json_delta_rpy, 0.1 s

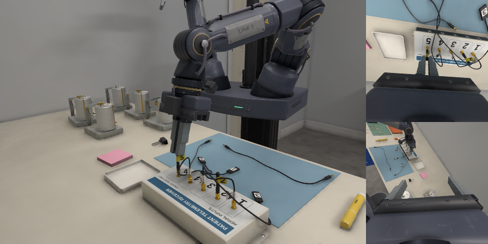R 388 -205 471, 68 43 -59, 71 -58 40, 110. L 692 192 107, 26 -3 -97, 12 99 0, 7. Camera 1085 553 346, -72 -62 -32, -65 76 -4

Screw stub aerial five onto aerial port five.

{"right": {"position": {"x": 0.2, "y": 0.5, "z": 0.0}}, "left": {"position": {"x": 0.2, "y": -0.1, "z": -0.1}, "rotation": {"roll": -0.3, "pitch": 0.1, "yaw": -12.1}}}
